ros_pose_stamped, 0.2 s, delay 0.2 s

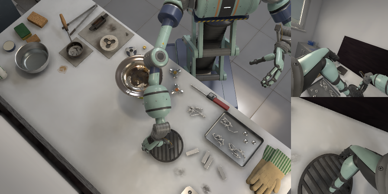R 706 -375 802, -9 37 -93, 28 -88 -38, 96, tips 15 -12 123, 21 106 124, 4 105 126, -13 106 122. L 497 67 1151, 28 -83 -47, -95 -18 -25, 96, tips 15 12 123, 21 -106 124, 4 -106 125, -13 -107 122. Camera 1099 -419 2404, -38 0 -92, 6 100 -3
right_pose: {position: {x: 0.7060, y: -0.3749, z: 0.8016}, orientation: {x: -0.970, y: -0.150, z: 0.016, w: 0.192}}
right_gripper: {position: 0.0960}
right_thumb: {thumb_x: 0.0150, thumb_y: -0.0122, thumb_z: 0.1230}
right_index: {index_x: 0.0213, index_y: 0.1055, index_z: 0.1240}
right_middle: {middle_x: 0.0039, middle_y: 0.1049, middle_z: 0.1257}
right_ring: {ring_x: -0.0125, ring_y: 0.1064, ring_z: 0.1215}
left_pose: {position: {x: 0.4968, y: 0.0666, z: 1.1512}, orientation: {x: 0.617, y: -0.598, z: 0.455, w: 0.235}}
left_gripper: {position: 0.0960}
left_thumb: {thumb_x: 0.0150, thumb_y: 0.0119, thumb_z: 0.1231}
left_index: {index_x: 0.0211, index_y: -0.1056, index_z: 0.1242}
left_middle: {middle_x: 0.0040, middle_y: -0.1062, middle_z: 0.1253}
left_ring: {ring_x: -0.0126, ring_y: -0.1069, ring_z: 0.1215}

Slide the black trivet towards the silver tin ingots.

right_pose: {position: {x: 0.7075, y: -0.3782, z: 0.8346}, orientation: {x: -0.970, y: -0.150, z: 0.015, w: 0.193}}
right_thumb: {thumb_x: 0.0149, thumb_y: -0.0120, thumb_z: 0.1231}
right_index: {index_x: 0.0213, index_y: 0.1061, index_z: 0.1241}
right_middle: {middle_x: 0.0039, middle_y: 0.1056, middle_z: 0.1256}
right_ring: {ring_x: -0.0126, ring_y: 0.1067, ring_z: 0.1216}
left_pose: {position: {x: 0.4967, y: 0.0667, z: 1.1513}, orientation: {x: 0.617, y: -0.598, z: 0.456, w: 0.235}}
